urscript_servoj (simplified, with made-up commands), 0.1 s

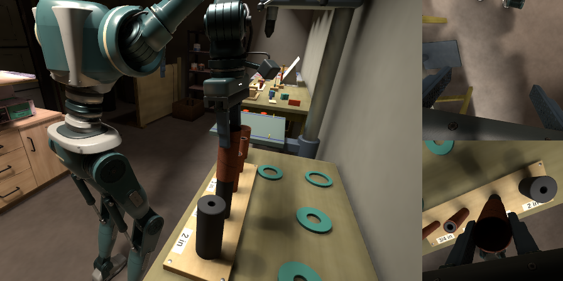R joints 142 31 74 122 66 54 -73, -6 -577 224, 2 -14 -99, -99 -14 0, 44. L joints 97 27 -83 120 -80 96 -86, 334 54 241, 0 0 -100, 0 100 0, 110. Torso joints 465. Base. Camera -367 -781 408, 74 52 -43, 59 -80 6
right: servoj([2.4859, 0.5353, 1.2916, 2.1373, 1.1521, 0.9374, -1.2733])
right: rq_move(154)
left: servoj([1.6855, 0.4747, -1.4434, 2.0901, -1.3920, 1.6746, -1.5093])
left: rq_move(0)
set_torso([0.465])
set_base([0.000, 0.000, 0.0000])

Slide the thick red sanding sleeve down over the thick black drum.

right: servoj([2.4913, 0.5517, 1.3107, 2.1414, 1.1729, 0.9121, -1.2882])
right: rq_move(159)
left: servoj([1.6859, 0.4731, -1.4436, 2.0891, -1.3918, 1.6750, -1.5086])
set_base([0.000, 0.000, -0.0002])
